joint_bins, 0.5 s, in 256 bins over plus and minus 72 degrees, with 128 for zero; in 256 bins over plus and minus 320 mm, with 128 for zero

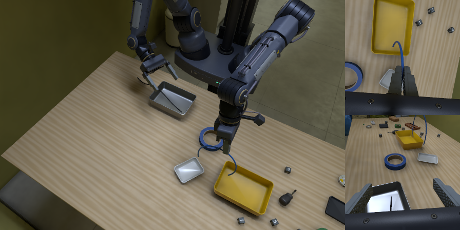R joints -1 24 -23 126 73 59 21, 408 -120 974, 31 84 -44, 95 -29 13, 110. L joints -12 37 -7 75 -35 60 113, 611 237 1023, 27 22 -94, 96 2 28, 3. Torso joints 511. Base. Camera 1042 256 1763, -51 -27 -81, -49 87 1

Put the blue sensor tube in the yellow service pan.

128 128 128 128 128 128 128 255 128 128 128 128 128 128 128 0 128 130 140 128
